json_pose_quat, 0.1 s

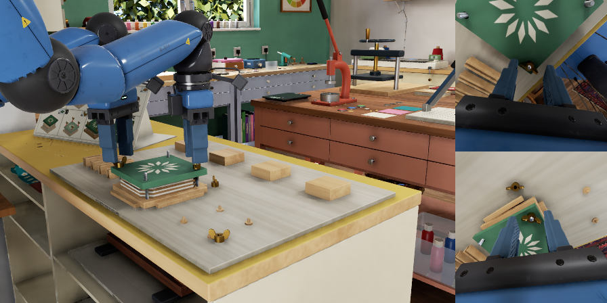R 561 -56 937, 0 0 -100, -34 -94 0, 40. L 454 53 937, 1 0 -100, -88 -47 -1, 40. Base. Camera 78 -758 1163, 60 76 -25, 78 -63 -2
{"right": {"position": [0.561, -0.056, 0.937], "rotation": [0.000, -0.985, 0.174, -0.002], "gripper": 0.040}, "left": {"position": [0.454, 0.053, 0.937], "rotation": [0.002, -0.857, 0.515, -0.005], "gripper": 0.040}, "base": [0.000, 0.000, 0.000]}

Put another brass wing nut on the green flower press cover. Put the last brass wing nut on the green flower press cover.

{"right": {"position": [0.555, -0.064, 0.945], "rotation": [-0.012, -0.980, 0.200, -0.016], "gripper": 0.043}, "left": {"position": [0.450, 0.061, 0.951], "rotation": [0.010, -0.845, 0.534, -0.032]}}
